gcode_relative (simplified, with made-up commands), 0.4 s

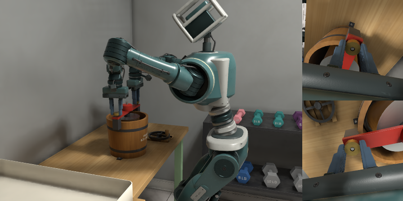R 415 -89 240, -1 0 -100, -1 100 0, 28. L 413 151 241, 0 0 -100, 99 13 0, 28. Base. Camera -225 1429 634, 33 -91 -23, -94 -34 -1

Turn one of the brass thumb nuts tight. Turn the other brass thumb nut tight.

T1 G91 G1 X-0.1 Y-0.7 Z-0.1 A-0.3 B-0.2 C-47.5 S17.1
T2 G91 G1 X0.3 Y-0.1 Z0.0 A0.0 B0.1 C-47.3 S17.1
